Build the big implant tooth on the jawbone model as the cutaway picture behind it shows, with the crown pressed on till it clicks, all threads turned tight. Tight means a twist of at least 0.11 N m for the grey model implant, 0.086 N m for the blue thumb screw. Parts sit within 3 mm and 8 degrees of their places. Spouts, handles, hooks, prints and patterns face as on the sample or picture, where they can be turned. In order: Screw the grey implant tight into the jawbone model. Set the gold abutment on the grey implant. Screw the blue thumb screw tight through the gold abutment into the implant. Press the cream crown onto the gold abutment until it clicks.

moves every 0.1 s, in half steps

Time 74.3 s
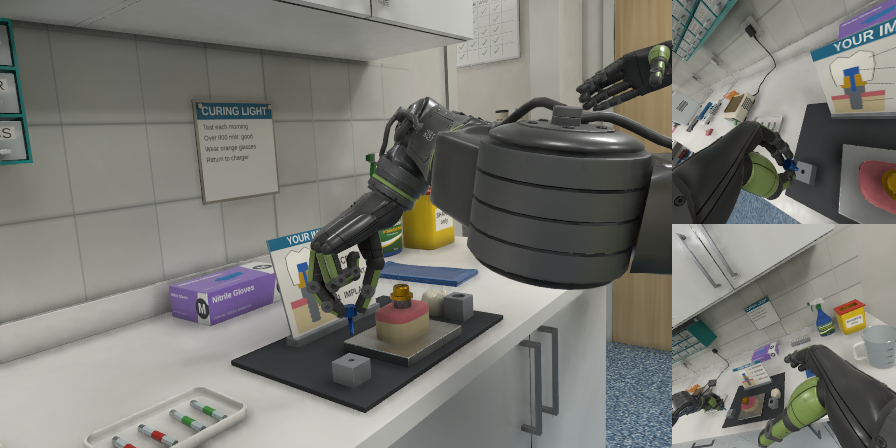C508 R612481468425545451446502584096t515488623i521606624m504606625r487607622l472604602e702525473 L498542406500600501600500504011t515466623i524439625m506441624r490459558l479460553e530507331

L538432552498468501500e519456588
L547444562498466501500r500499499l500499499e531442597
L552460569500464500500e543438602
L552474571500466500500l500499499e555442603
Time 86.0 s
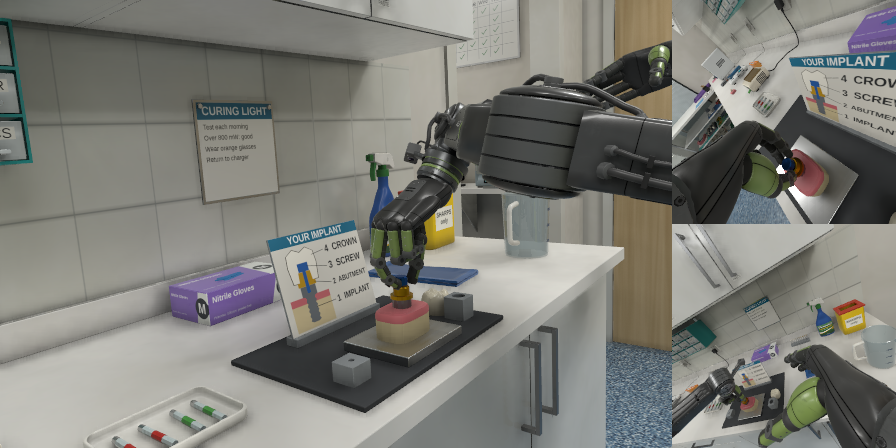C508 R613482468425545451446502584096t515488623i521606624m504606625r487607622l472604602e702525473 L517543432500600500590500544016t515468625i524437625m506438626r490460566l479461560e543499367

L502498496500494500500t501495498i499502499m500502498l500500499
Lt501492498i499504499m500504498r500500497l500500497
L500498497500502500500t500496499i499502499m500502499
L500498497500532500500t500496499i500503499r500500497e490482472
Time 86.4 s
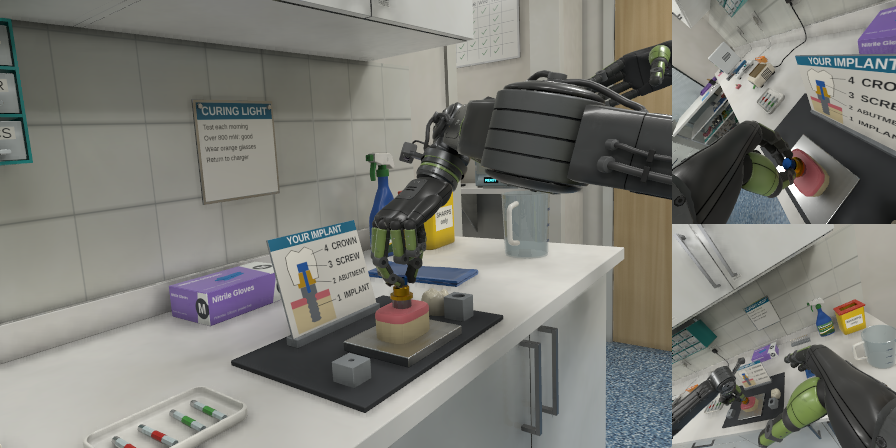C508 R613481468425545451446502584096t515488623i521606624m504606625r487607622l472604602e702525473 L517543432500600500587500550012t515466624i524437625m506440625r490460563l479461557e543499368

L499498496502576499500t500495498i500504499m500502499r500500497l501499498
L499498496500602497500t501494498l501499498e460490411
L499498496502608499500i499504499r500500497l501499498
L497498497502608499500t501493498i499505499m500503499r500500497l500500498
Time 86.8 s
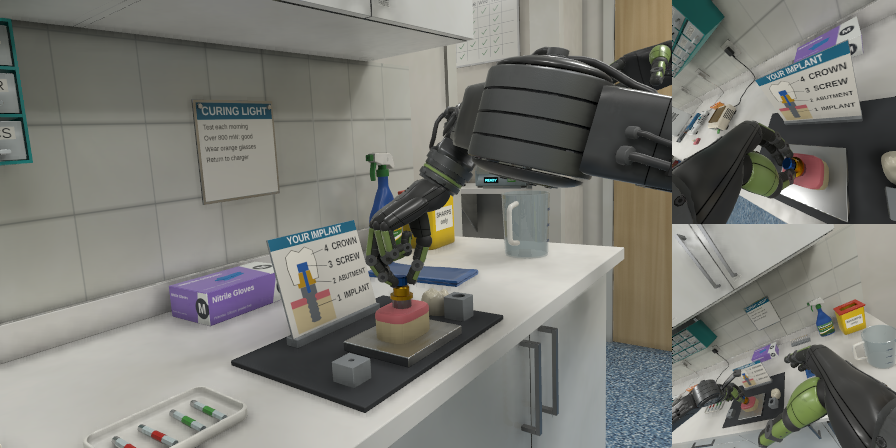C508 R613481468425545451446502584096t515488623i521606624m504606625r487607622l472604602e702525473 L517543431500600500599500484011t515466624i524438625m506440624r490460560l479460555e536496350

L499498498502610499500t500492498l500500498
L499496498502604499500t500491497i499505498r500499498l500500498
L499496498503596500500l500499498
L500498500503592500500t500490497i499506498m500504499r499499499
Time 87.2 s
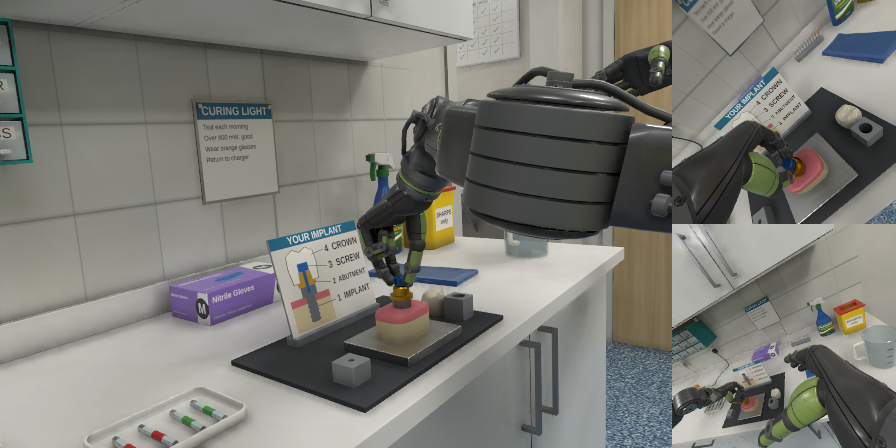C508 R612481468425545451446502584096t515488623i521606624m504606625r487607622l472604602e702525473 L516543431501600500565499424011t515465624i524438625m506441625r491460558l479460553e531503335

L502496499500590500500r499499499
L502496499500588500500
L501496502501590502500
L501496502501592502500m500504498r500499499l500499499e505542556
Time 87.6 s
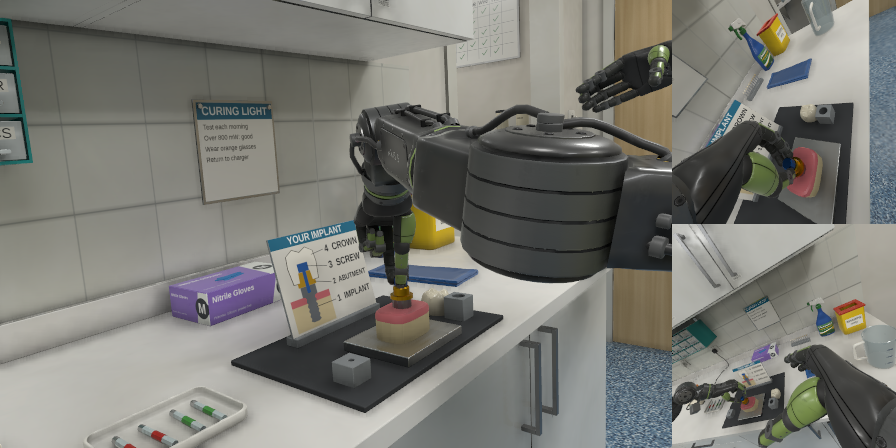C508 R612482468425545451446502584096t515488623i521606624m504606625r487607622l472604602e702525473 L516543431500600500495500400011t515465624i524438625m506441625r490459557l478459552e530509336

L503496500502572499500t500495499i499503499m500502499
L504498499502536499500t500499500i500499500m500499500r500501500l500501500e505522535
L503496497498488501500t500502500i500497500m500497500r500501501l500501501
L503498497498442501500t500503499i500495500m500495500
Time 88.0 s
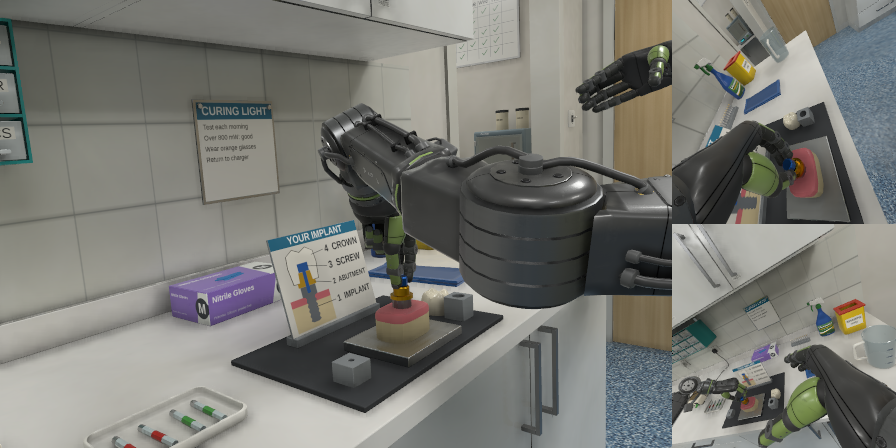C508 R612482468425545451446502584096t515488623i521606624m504606625r487607622l472604602e702525473 L516543432501600500469500405014t515467624i524437625m506440625r490459557l478459551e531515342

L505498496498416501500t500506499i500494500m500493500r500500502l501500501
L505498496500410500500t500507500i500498500r500501504l501502503
L502496499501408502500t500504500l501502505e500472484
L502498499500406500500i500501500r500500506
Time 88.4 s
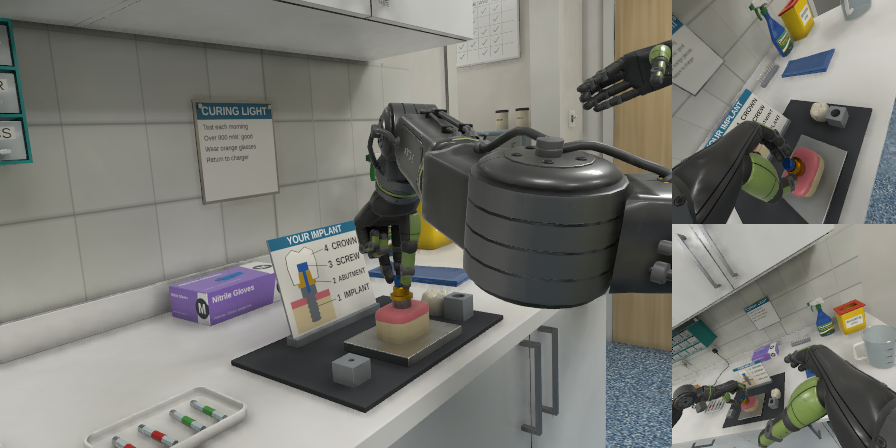C508 R613481468425545451446502584096t515488623i521606624m504606625r487607622l472604602e702525473 L516543431500600500533500406025t515473624i524433625m506433625r490460560l479461555e530511334

L503498497500406500500t500500501r500499504e505486527
L504498499500402500500r500499503l500500502
L503496500500394500500r500500502l500500502
L503496500500390500500
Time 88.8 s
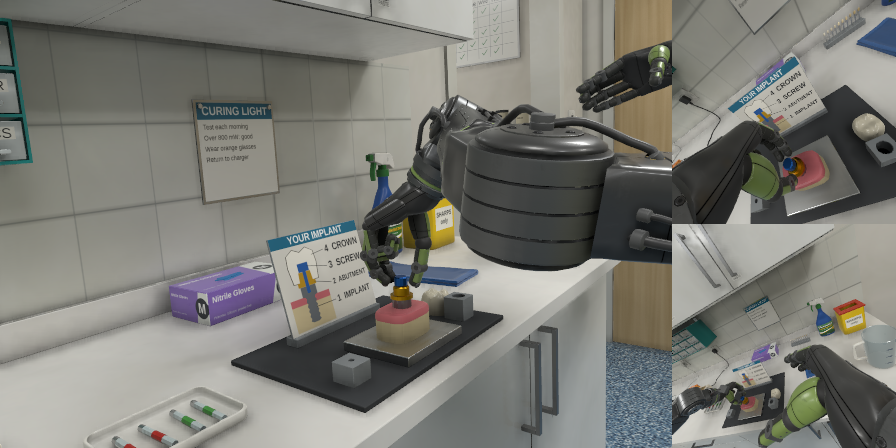C508 R612482468425545451446502584096t515488623i521606624m504606625r487607622l472604602e702526473 L516543431501600500583500445026t515474625i524433625m506433625r490459564l479461558e531508343

L503500500498390501500l500500502e531482594
L504500499497390500500t500494499i500504500m500504500e541478599
L504500499497392500500e552464597
L504498499497416500500i500504500m500504500e549466574
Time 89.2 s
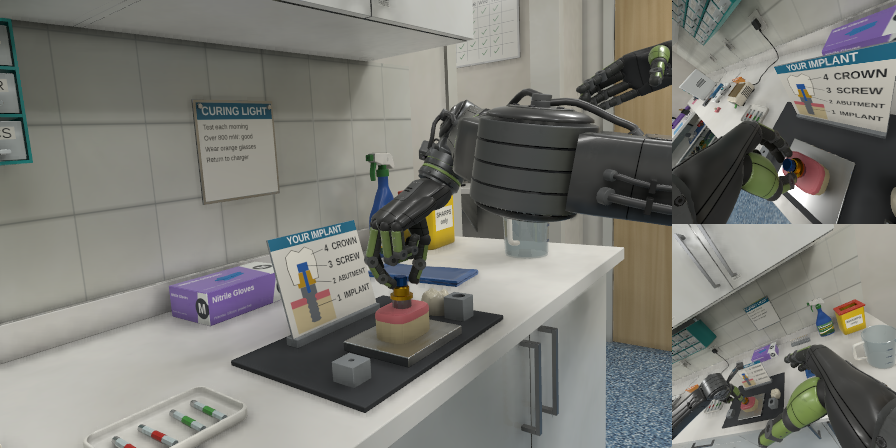C508 R613482468425545451446502584096t515488623i521606624m504606625r487607622l472604602e702525473 L516544431500600500594500534019t515470624i524436625m506436625r490460566l478461560e540502363

L503494497500460500500t500497500i500504500m500504500
L502498496500490500500t500498500i500504500m500504500
Lt500502500i500501500m500499500
Lt501498499i499502499m500500499l501500499
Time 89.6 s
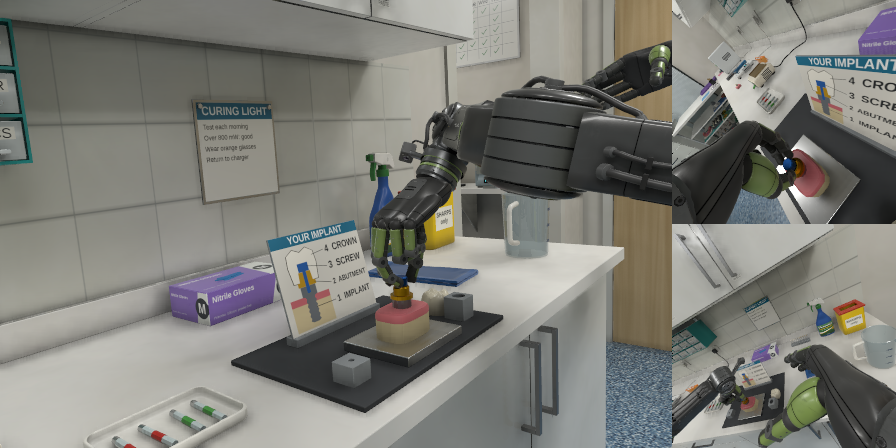C508 R613481468425545451446502584096t515488623i521606624m504606625r487607622l472604602e702525473 L517543431500600500586500550014t515468624i524438626m506439625r490460566l478461560e543500368

L500498497t501495499m500500499r500500497l501500497
L500498497500508500500t501496499e499492496
L500498497500544500500m500501500r500500497e485476463
L499498496502584499500i500503499r500500497l500500498
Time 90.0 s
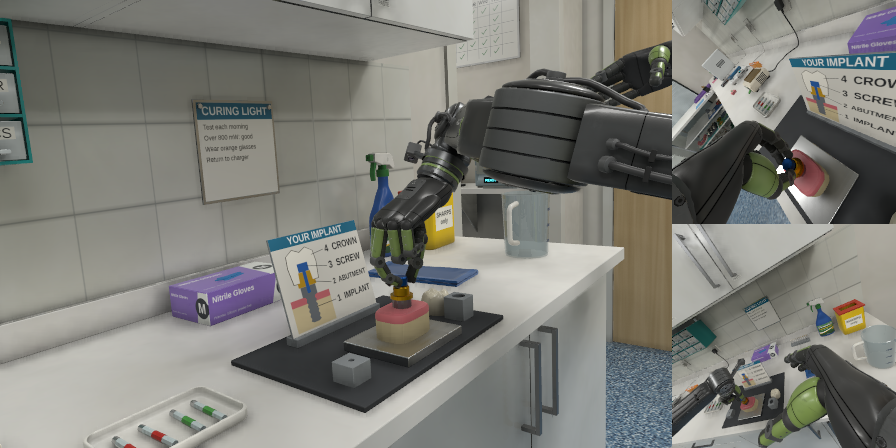C508 R613482469425545451446502584096t515488623i521606624m504606625r487607622l472604602e702525473 L517543432500600500590500544013t515467624i523438625m506439624r490460563l479461557e541498364

L498498494502604499500m500501500
L499498496502610499500t499496499i500504499m500501500r500499498l500499498
L499498496502610499500t499495499m500502500r500499498l501499498
L500498497502608499500t499494498i499505499r500499497l501499498
